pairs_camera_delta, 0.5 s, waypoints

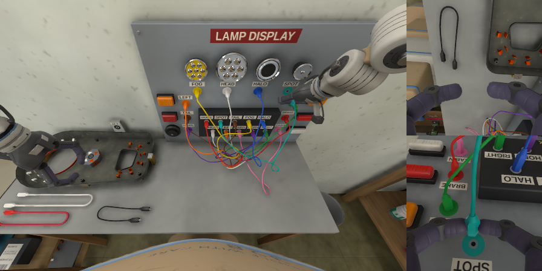R 300 -114 530, 4 3 100, -100 3 4, 9, tips 0 -15 129, 0 11 130. L -348 98 438, 29 58 76, -13 -77 63, 26, tips 0 22 130, 0 -21 131. Base. Head 0 50. Camera 1471, 0 -64 -77

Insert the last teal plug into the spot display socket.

R: position x=-2 y=-15 z=+2 rotation rx=-6.9 ry=+11.2 rz=-7.5 grip=-9 thumb thumb_x=+0 thumb_y=+9 thumb_z=-6 index index_x=+0 index_y=-11 index_z=-6 | L: position x=-1 y=+0 z=+1 rotation rx=+0.0 ry=+0.1 rz=+0.0 grip=+1 thumb thumb_x=+0 thumb_y=+0 thumb_z=+0 index index_x=+0 index_y=+0 index_z=+0 | base forward=+0 left=+0 turn_left=+0.0
